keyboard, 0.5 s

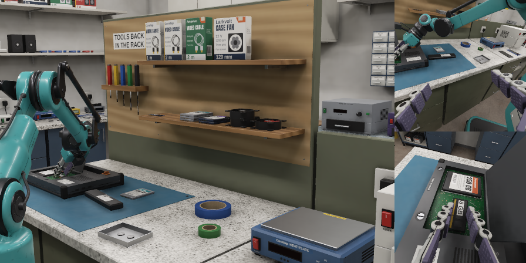R -512 416 1668, -53 66 54, 72 0 70, 29. L -699 271 1277, 93 33 15, 27 -36 -89, 116. Camera 471, 0 16 99, 100 1 0

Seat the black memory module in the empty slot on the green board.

R> x29
